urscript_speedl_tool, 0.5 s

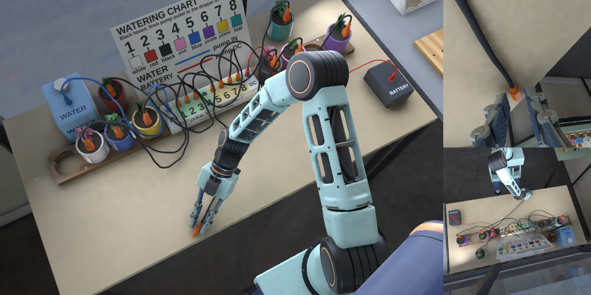R -72 1170 269, -35 70 -62, 87 0 -49, 24. Base. Camera 1200, -1 92 40, 100 1 0

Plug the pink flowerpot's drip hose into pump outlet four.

speedl(in_tool([0.010, 0.000, 0.012, 0.00, 0.01, -0.01]), a=5)
rq_move(211)
set_base([0.000, 0.000, 0.000])
